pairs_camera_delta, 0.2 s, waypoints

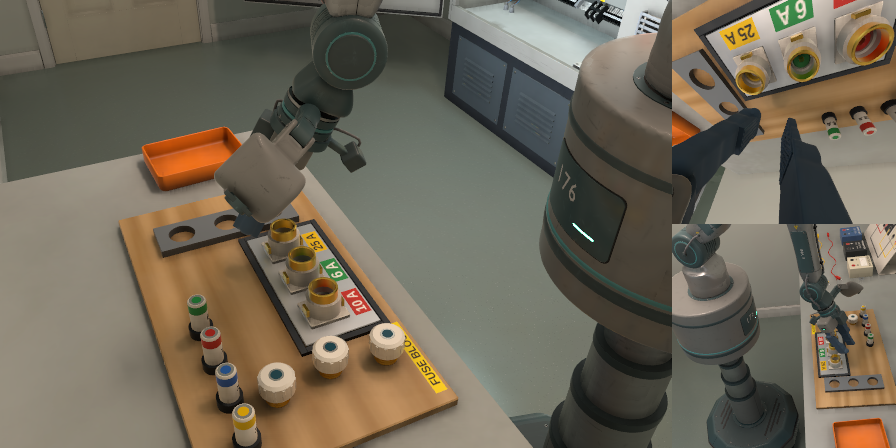R -103 -3 781, -46 73 51, -14 50 -85, 30. Camera 566, 0 -80 -60

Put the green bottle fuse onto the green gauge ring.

position x=-19 y=+21 z=-34 rotation rx=+2.0 ry=-8.8 rz=-1.6
